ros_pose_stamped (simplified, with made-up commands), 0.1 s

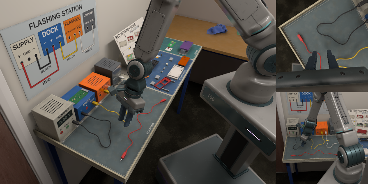R 507 -154 84, 28 7 -96, 19 -98 -2, 27. Base. Camera 720 322 666, -37 -67 -64, -89 45 5
pose: {position: {x: 0.5072, y: -0.1544, z: 0.0836}, orientation: {x: -0.985, y: -0.091, z: -0.146, w: 0.024}}
gripper: {position: 0.0267}
base: {forward: 0.0000, left: 0.0000, turn_left: 0.000}

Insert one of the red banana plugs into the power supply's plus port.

pose: {position: {x: 0.5180, y: -0.1225, z: 0.0794}, orientation: {x: -0.973, y: -0.172, z: -0.149, w: 0.037}}
base: {forward: 0.0003, left: 0.0000, turn_left: 0.000}
